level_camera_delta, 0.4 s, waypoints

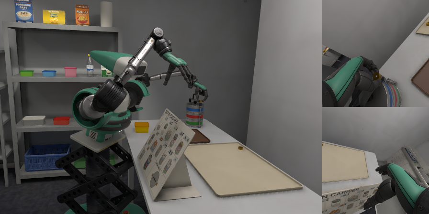R 79 142 1129, 0 100 0, 92 0 -39, 96, tips 15 -12 123, 21 106 124, 4 106 125, -13 107 122, -28 104 102. L 301 350 1901, 0 100 1, -100 -1 6, 19, tips 17 -32 124, 23 -66 125, 6 -67 125, -10 -40 62, -21 -40 56. Base. Camera 1312, 1 21 98, 100 -3 0

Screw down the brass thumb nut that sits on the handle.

R500500501500500500500 L502499501499549500503t500502500i500498500m500498500r500500501l500500501 B500500500
